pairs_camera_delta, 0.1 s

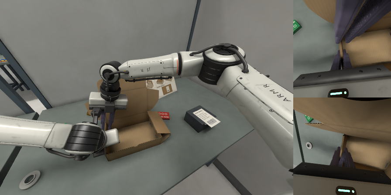R -181 131 440, -28 83 49, 90 6 42, 17. L -182 212 455, -15 45 88, 95 -19 26, 9. Base. Camera 1277, 0 -81 -59

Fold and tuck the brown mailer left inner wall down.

R: position x=-6 y=+10 z=+7 rotation rx=-0.1 ry=-0.5 rz=+0.6 grip=-3 | L: position x=+0 y=+0 z=+0 rotation rx=+0.0 ry=+0.1 rz=-0.1 grip=-1 | base forward=+0 left=+0 turn_left=+0.0
